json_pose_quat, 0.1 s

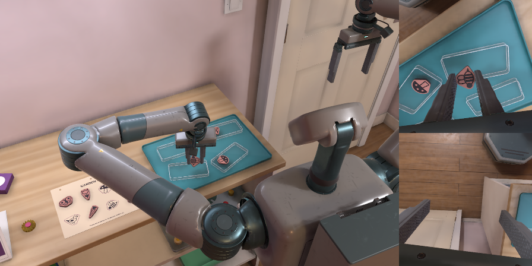R 456 -396 316, 0 0 -100, 0 100 0, 128. L 493 146 70, 23 -7 -97, 29 96 0, 34. Base. Camera -389 473 1073, 68 -27 -68, -37 -93 0
{"right": {"position": [0.456, -0.396, 0.316], "rotation": [0.000, -0.001, -1.000, -0.001], "gripper": 0.128}, "left": {"position": [0.493, 0.146, 0.070], "rotation": [0.118, 0.146, 0.982, -0.018], "gripper": 0.034}, "base": [0.000, 0.000, 0.000]}

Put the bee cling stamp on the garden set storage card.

{"right": {"position": [0.455, -0.395, 0.316], "rotation": [0.000, -0.001, -1.000, 0.000]}, "left": {"position": [0.490, 0.185, 0.083], "rotation": [0.105, -0.006, 0.994, 0.001], "gripper": 0.024}}
